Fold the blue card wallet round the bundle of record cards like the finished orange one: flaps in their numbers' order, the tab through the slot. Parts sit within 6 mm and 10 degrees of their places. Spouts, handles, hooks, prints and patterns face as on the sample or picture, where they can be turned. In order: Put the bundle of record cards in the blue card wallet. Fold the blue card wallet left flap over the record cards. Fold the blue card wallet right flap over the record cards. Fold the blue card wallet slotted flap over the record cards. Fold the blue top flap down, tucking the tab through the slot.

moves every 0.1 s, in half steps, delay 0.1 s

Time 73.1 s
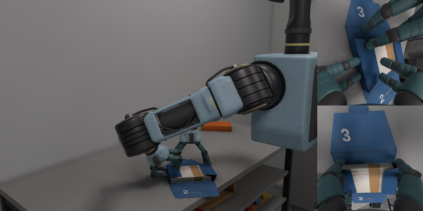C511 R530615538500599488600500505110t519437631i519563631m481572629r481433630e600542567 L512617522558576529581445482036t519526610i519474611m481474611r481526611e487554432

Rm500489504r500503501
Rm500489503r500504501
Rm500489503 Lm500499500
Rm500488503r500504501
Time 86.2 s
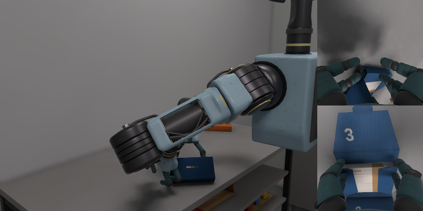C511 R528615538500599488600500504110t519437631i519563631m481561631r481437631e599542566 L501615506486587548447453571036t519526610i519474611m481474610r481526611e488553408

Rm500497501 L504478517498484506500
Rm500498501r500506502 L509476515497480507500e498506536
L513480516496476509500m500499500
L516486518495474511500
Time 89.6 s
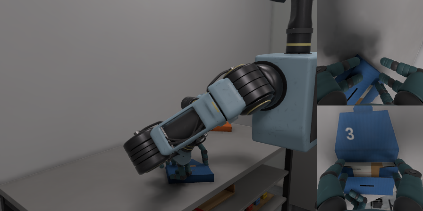C511 R529614538496599488600505505110t519437631i519563631m481563631r481437631e602542567 L507615514459585533432447551036t519526610i519474611m481478608r481526611e492564430

hold
hold
Lm500474509
Rm500503500
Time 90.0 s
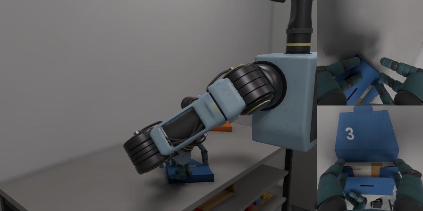C511 R529614538496599488600505505110t519437631i519563631m481563631r481437631e602542567 L507615514459585533432447551036t519526610i519474611m481477608r481526611e492564430

hold
Rm500502500 Lm500473509
R502500501
R502494501
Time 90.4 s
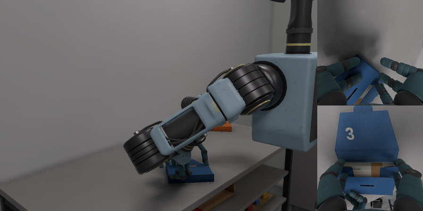C511 R529614538496599488600505505110t519437631i519563631m481564631r481437631e602542567 L507615514459585533432447551036t519526610i519474611m481477608r481526611e492564430

R502488501
R502484501m500501500
R502482501m500499500 Lm500473508
R502484501 L500518500m500472508
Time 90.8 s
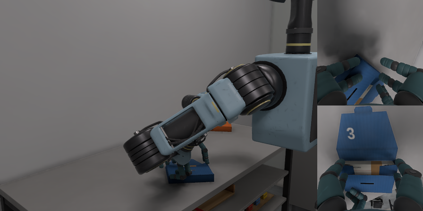C511 R529611538495599488600506504110t519437631i519563631m481565631r481437631e603541568 L507615514459585533432447551036t519526610i519474611m481477608r481526611e492564430

Rm500498500
hold
R500500500
hold
hold
hold
Lm500472508
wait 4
R501502503
hold
hold
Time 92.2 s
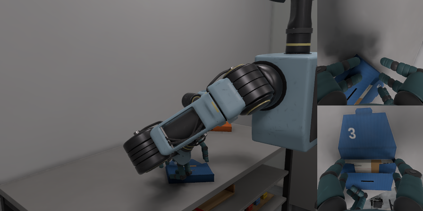C511 R529610538495599488600506504110t519437631i519563631m481563631r481437631e603540568 L507615515459585533432447551036t519526610i519474611m481476608r481526611e492564430

hold
R499494506t500509500i500491500m500490500r500510500
R499490513500498500500t500512500i500488500m500487500r500513500
R498484521499492502500t500511500i500489500m500488500r500512500
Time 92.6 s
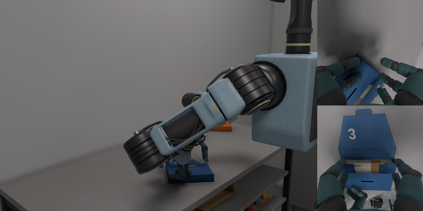C511 R529609539495599488600506505102t519441632i519559632m481559631r481442631e603540568 L507615515459585533432447551036t519526610i519474611m481476608r481526611e492564430

R497486527496484505500t500511500i500489500m500488500r500512500 Lm500471508
R496492531494474508500t500511495i500489497m500488493r500512493
R496500531491466511500t500511491i500489493m500488489r500512489
R496508529491462511500t500516483i500487486m500483482r500517482
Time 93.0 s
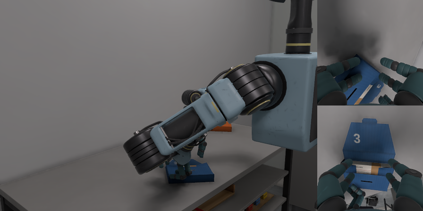C511 R529607543493599485598509516073t519456629i519545630m481543629r481457629e605539569 L507614515459585533432447551036t519526610i519474611m481476608r481526611e492564430

R497510527489460510500t500514484i500485483m500486485r500514485
R495510526491460511500t500511488i500487486m500489489r500511489
R494510528490460513500t500504495i500491490m500496495r500504495
R495510526490460513500t500502498i500496495m500498497r500502497
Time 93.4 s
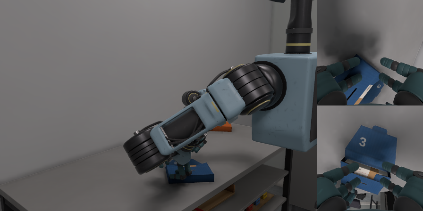C511 R528609548491597477591517538040t519473612i519529614m481528612r481473612e607541570 L507614515459585533432447551036t519526610i519474611m481476608r481526611e492564430

R495510526488460512500t500502499i500498499m500498499r500502499
R493510525490460513500t500505497i500494498m500493497r500507497
R495512526491460511500t500500499i500500499m500500499r500500499
R494510528491460511500t500499501i500501500m500501500r500499500
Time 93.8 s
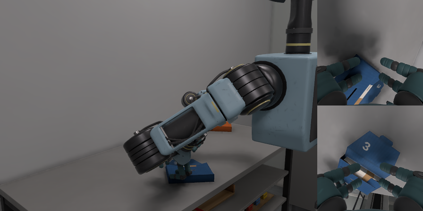C511 R527611552491594468577527558032t519476609i519524611m481524610r481476610e607543569 L507614515459585533432447551036t519526610i519474611m481476608r481526611e492564430

R494510528491458511500r500497501
R493510525490458513500t500499501
R494512524490460513500
R495520526492466509500
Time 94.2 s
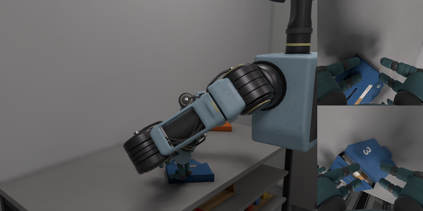C511 R525612557493591460558536573036t519474611i519526611m481526610r481474611e603545567 L507614515459585533432447551036t519526610i519474611m481476608r481526611e492564430

R495528526492472508500
R498532521496482505500
R500532515
R501526509
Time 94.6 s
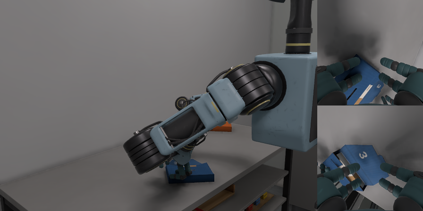C511 R525617561496589455544542580036t519474611i519526611m481526610r481474611e597548563 L507614515459585533432447551036t519526610i519474611m481476608r481526611e492564430

R499522506
R499518502
R500514500
hold
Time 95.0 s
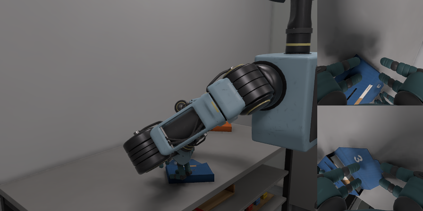C511 R525621561496589455543542580036t519474611i519526611m481526610r481474611e595549561 L507614515459585533432447551036t519526610i519474611m481476608r481526611e492564430

hold
R500504500
hold
Ri500502501
hold
Ri500503502
hold
Ri500504502
hold
Ri500504503
R500502500499500502500
R502502496503500508500i500505503
